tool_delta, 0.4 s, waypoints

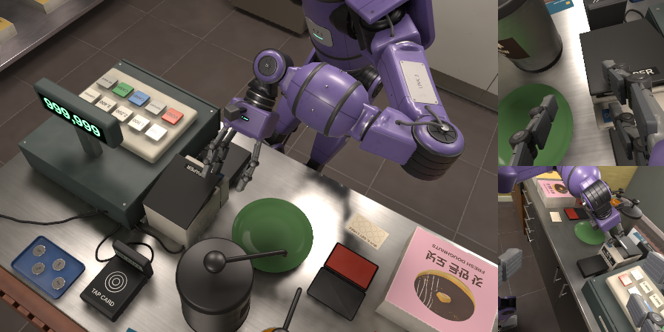R -15 548 960, 33 48 -81, -91 -8 -42, 128. L -5 788 535, -35 74 -57, -85 1 53, 62. Camera 934, 4 81 58, 100 -5 0

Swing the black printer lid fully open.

R500500500500500500501 L509514503500500519500
